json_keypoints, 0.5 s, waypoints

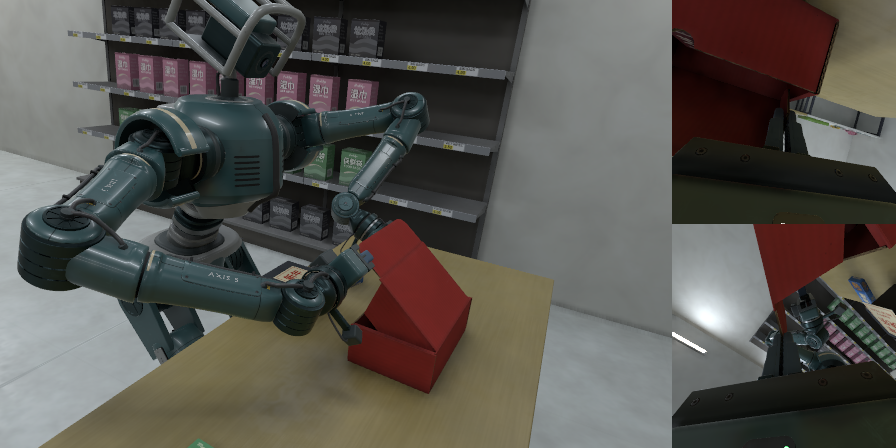R 433 -120 206, 2 100 -1, -61 1 -79, 2. L 471 95 116, 88 1 -47, -6 99 -9, 5. Base. Camera 710 -808 534, -41 84 -34, 88 47 9
{"right": {"points": [430.1, -240.1, 206.7, 439.6, -120.2, 214.6, 426.2, -120.0, 197.2]}, "left": {"points": [364.9, 93.8, 171.9, 470.2, 107.6, 114.7, 471.7, 83.2, 116.9]}, "base": [0.0, 0.0, 0.000]}

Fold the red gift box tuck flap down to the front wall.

{"right": {"points": [430.1, -240.1, 206.9, 438.9, -120.2, 214.0, 426.8, -120.0, 198.1]}, "left": {"points": [350.5, 93.8, 179.5, 455.1, 120.3, 121.3, 458.4, 70.5, 126.1]}}
